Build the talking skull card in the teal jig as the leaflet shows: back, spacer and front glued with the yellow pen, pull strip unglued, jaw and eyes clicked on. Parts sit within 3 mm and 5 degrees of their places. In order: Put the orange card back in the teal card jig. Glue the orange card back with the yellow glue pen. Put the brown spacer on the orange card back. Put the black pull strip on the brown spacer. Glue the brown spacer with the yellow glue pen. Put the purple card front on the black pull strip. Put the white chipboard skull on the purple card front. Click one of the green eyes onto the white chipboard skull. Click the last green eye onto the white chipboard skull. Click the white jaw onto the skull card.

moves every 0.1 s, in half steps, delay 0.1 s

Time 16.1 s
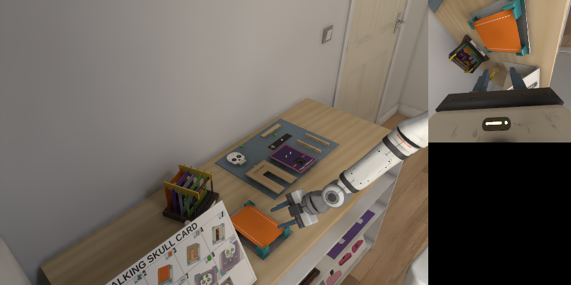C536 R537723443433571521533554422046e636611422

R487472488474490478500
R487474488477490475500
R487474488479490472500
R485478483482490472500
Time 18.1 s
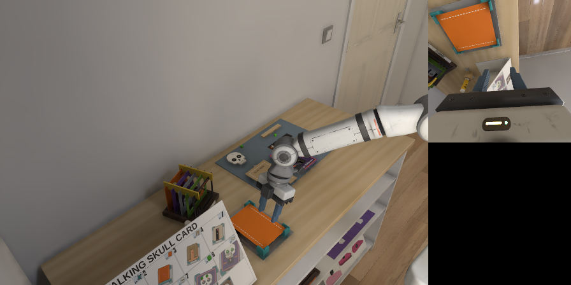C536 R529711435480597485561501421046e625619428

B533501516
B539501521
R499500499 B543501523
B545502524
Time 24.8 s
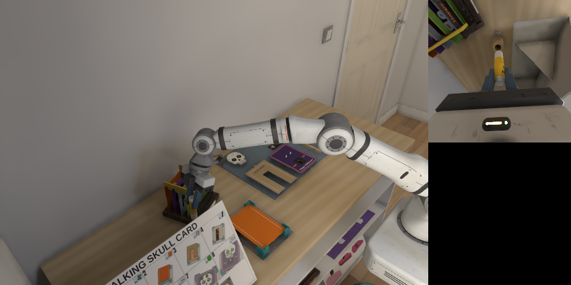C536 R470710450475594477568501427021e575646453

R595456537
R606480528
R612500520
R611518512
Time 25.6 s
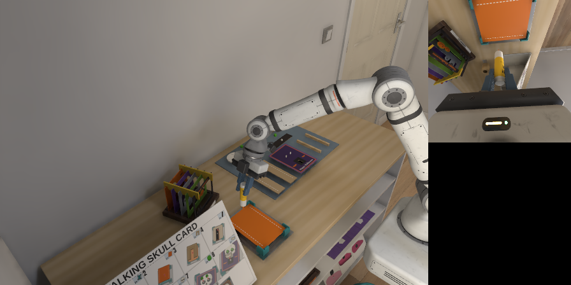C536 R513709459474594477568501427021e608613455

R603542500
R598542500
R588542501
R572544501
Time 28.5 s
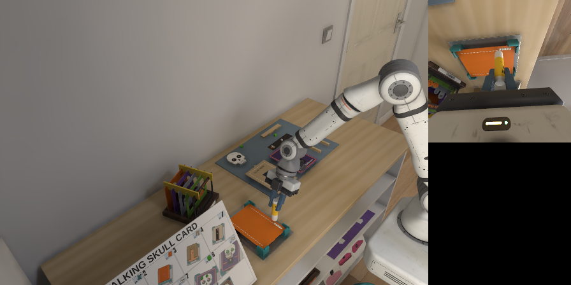C536 R538734465475594477568500427021e613611459

R466500534
R468500536
R468498536
R468500536
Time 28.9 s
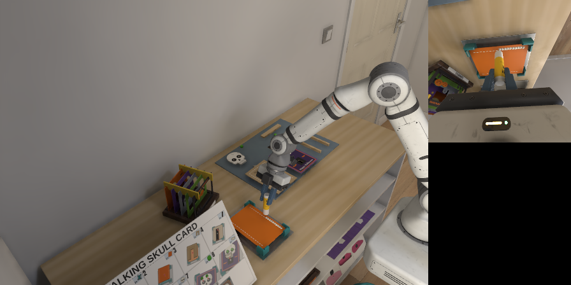C536 R531734473475594477568500427021e609614463

R468500533
R468500533
R468500533
R466500534
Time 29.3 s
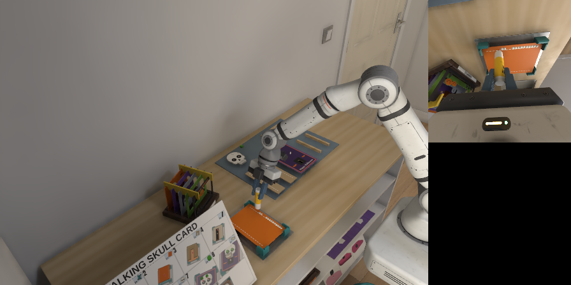C536 R524734480475594477568500427021e604618467

R465498527
R464498504
R465500480
R464500468
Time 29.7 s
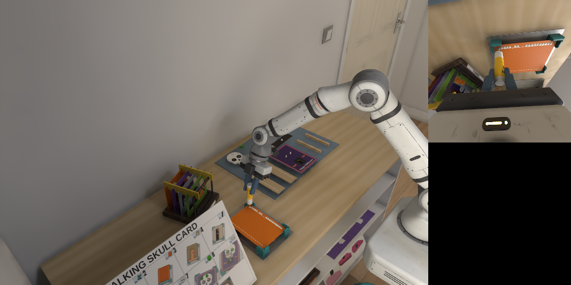C536 R517734485475594477568500427021e600622469

R466498466
R466500466
R466500466
R466500466
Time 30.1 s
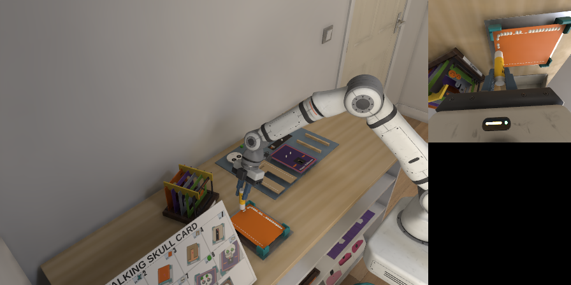C536 R510734478475594477568500427021e596625466

R467500468
R465498469
R468498467
R484500463
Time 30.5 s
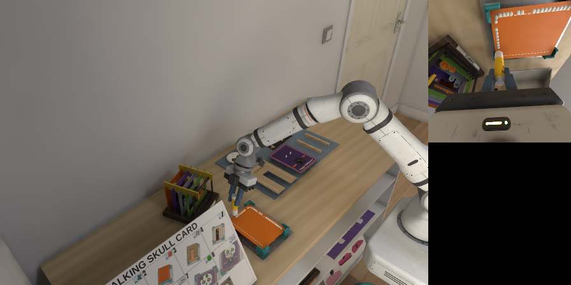C536 R502734471475594477568500427021e592628463

R503500463
R520498465
R530500464
R534498466
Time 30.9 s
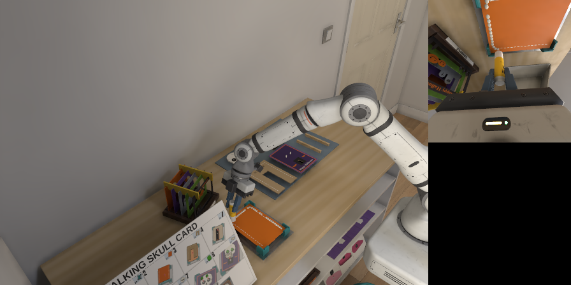C536 R502734464475594477568500427021e592627460

R534500466
R534500466
R534500466
R532500464
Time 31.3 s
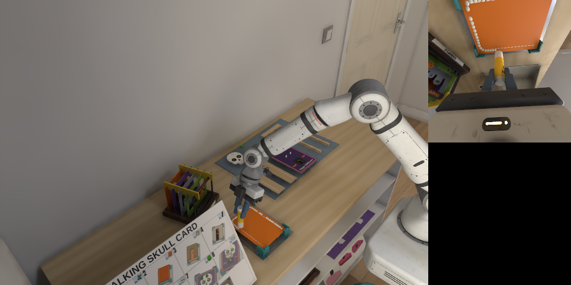C536 R509734456475594477568501427021e596622456

R532500464
R532500464
R534500466
R534500466
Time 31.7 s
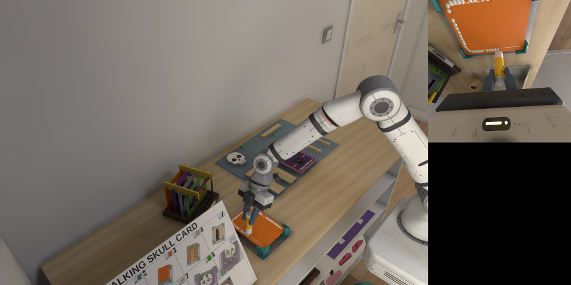C536 R516734449475594477568501427021e600618452

R532500464
R532500464
R531496468
R521484479
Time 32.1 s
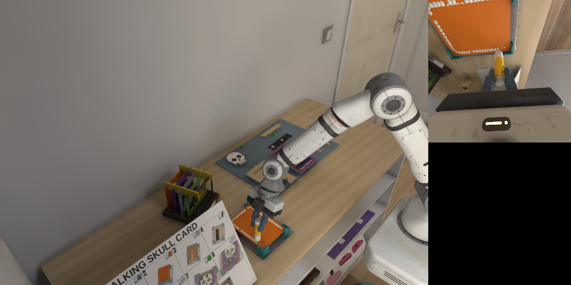C536 R523734442475594477568501427021e605615449

R506472492
R500478500
hold
hold
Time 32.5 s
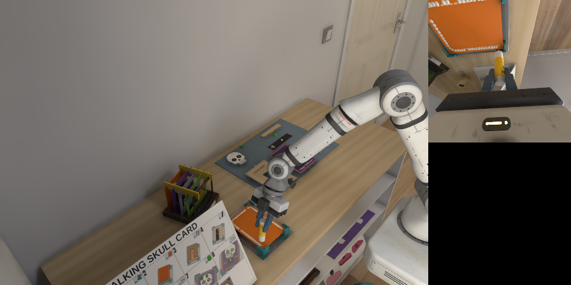C536 R525730439475594477568500427021e609612447

hold
hold
R500494500
R498488501
R485468507
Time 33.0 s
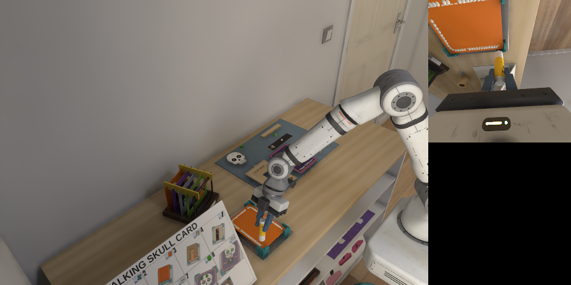C536 R525730439475594477568500427021e609612447

R470452518
R444446533
R423454543
R411464547
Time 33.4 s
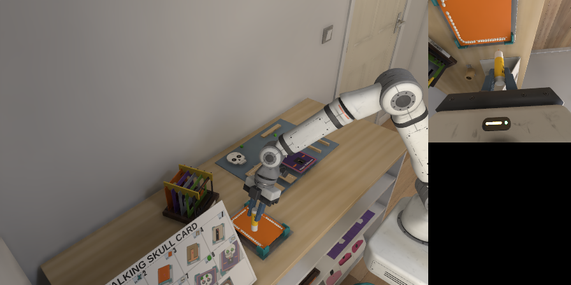C536 R517720444475594477568500427021e609612448

R408470550
R407472549
R402476542
R397484531
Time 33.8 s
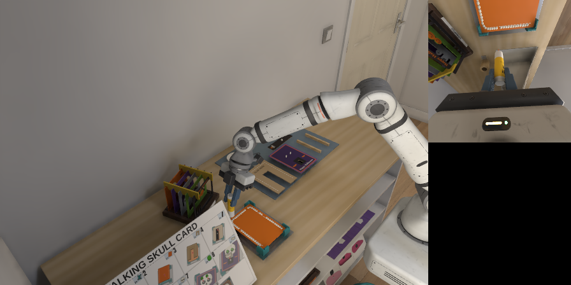C536 R497714454476594477568500427021e598620453

R397490518
R398500495
R404512472
R417528453
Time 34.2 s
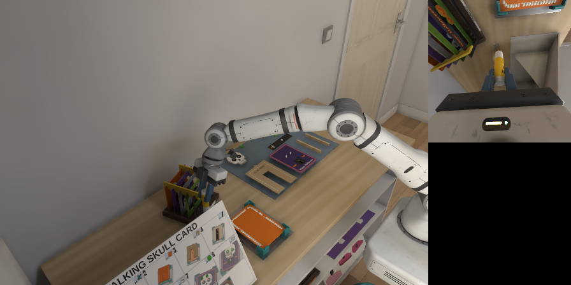C536 R476713456476594477568500427021e582637456

R436538447
R458546457
R475548474
R488546489
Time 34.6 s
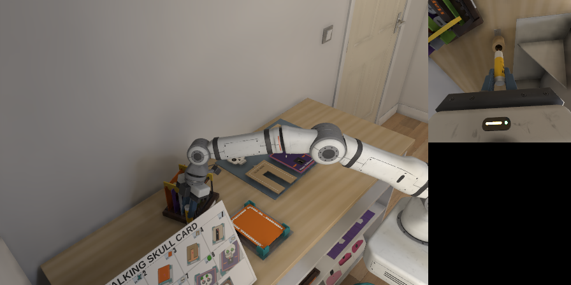C536 R464721447476594477568500427021e571654452

R497538497
R502528499
R502520499
R500510500
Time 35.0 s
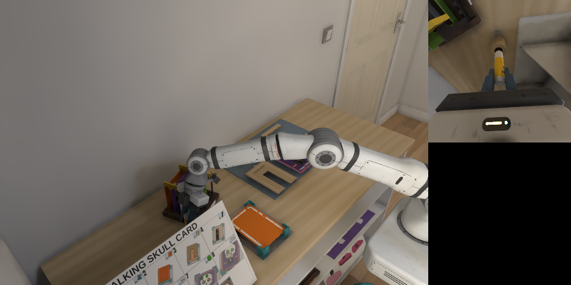C536 R463729446475594477568500427021e569658451

hold
hold
hold
R500500500
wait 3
R501504502
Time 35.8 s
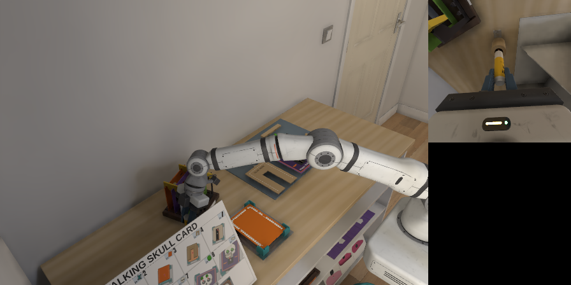C536 R463730446475594477568500427021e569659451

R501510502
R500520500
R502528499
R502530499
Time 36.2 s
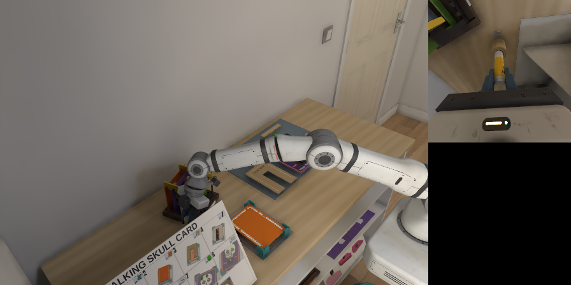C536 R463733446475594477568500427021e569659452

R500526500498500501500
R500516500
hold
hold
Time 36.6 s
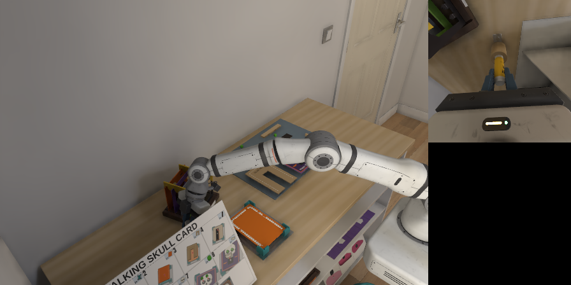C536 R463738446475594476568500427021e568661452

hold
R500498500500500500520
hold
hold
hold
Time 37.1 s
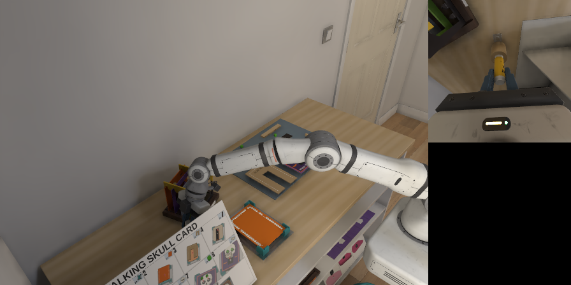C536 R463738446475594476568500427028e568661452

hold
hold
hold
hold
R500482500
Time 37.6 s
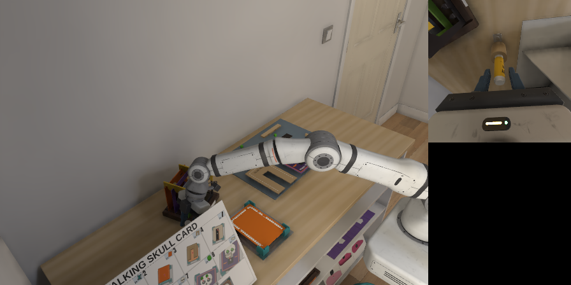C536 R463738446475594476568500427041e568661452

R500462500
R502446499
R505440503
R517428517502508499500
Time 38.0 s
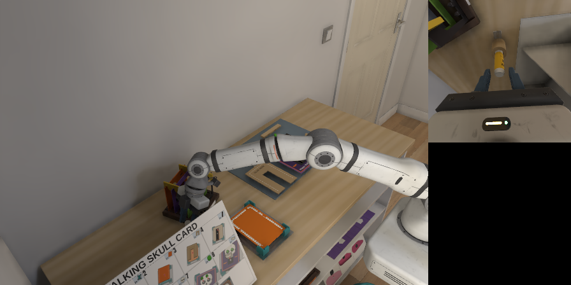C536 R463731446474594476568500427041e569658452

R533420535502516496521
R551424553503526495500
R564438569505532493500
R572454578503536492500
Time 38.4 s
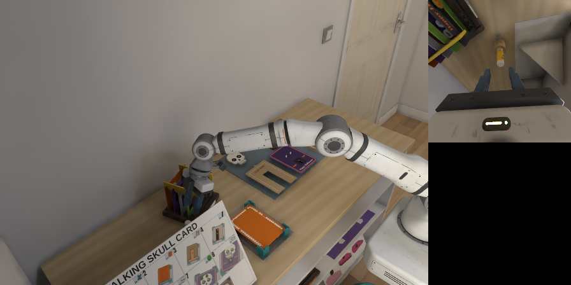C536 R469716452474595480560500420041e576646453

R578466581502538490500
R580482584502538490500
R582496585502538490500
R580510584499540490500
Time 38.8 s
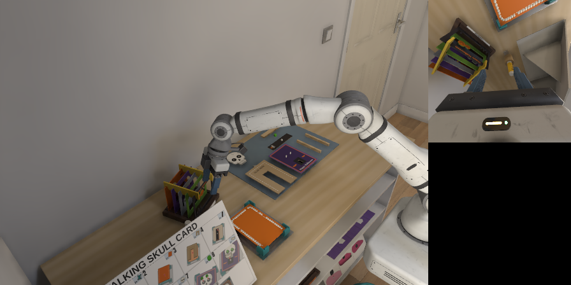C536 R485708469476596489536499407062e588630458

R579522582499540490500
R578532581499538490500
R579536580499538490500
R579540580499538490500
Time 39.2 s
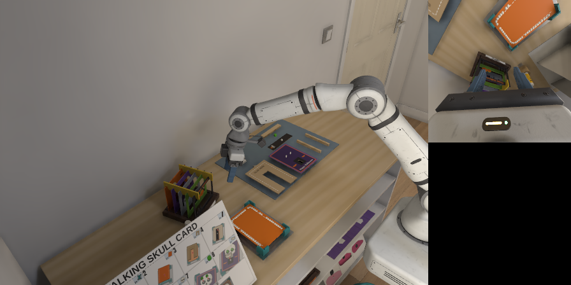C536 R502712487480598495508497400062e597623463

R578540578499538490500
R578542578498538489500
R575542578498540489500
R577542576498540491500
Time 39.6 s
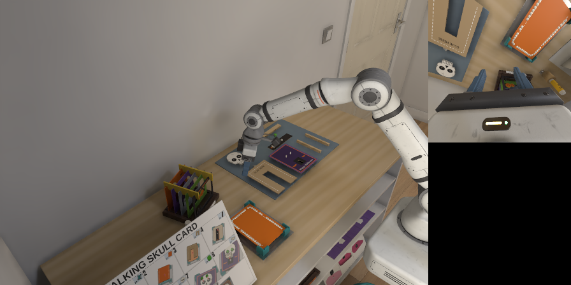C536 R518721503486599499480496402062e602621470

R578542578498538491500
R578540578499538490500
R577542576499538490500
R573542572499534490500
